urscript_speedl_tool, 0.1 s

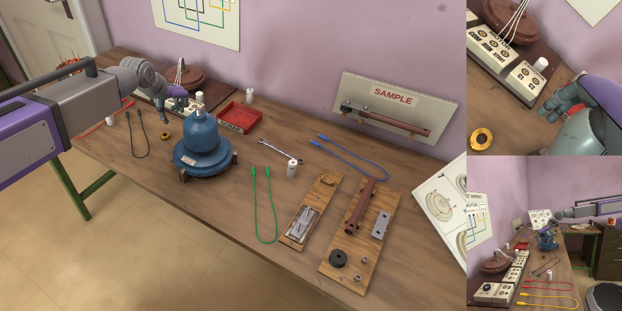R -191 585 776, 0 100 0, 50 0 87, 52, tips 15 14 122, 24 81 123, 6 81 122, -8 29 74, -18 31 67. Camera 696, -1 70 71, 100 1 0

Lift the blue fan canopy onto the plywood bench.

speedl(in_tool([-0.162, 0.007, -0.168, -0.01, 0.01, 1.18]), a=5)
rq_move(111)
set_thumb([0.000, 0.000, 0.000])
set_index([0.000, 0.000, 0.000])
set_middle([0.000, 0.000, 0.000])
set_ring([0.000, 0.000, 0.000])
set_little([0.000, 0.000, 0.000])
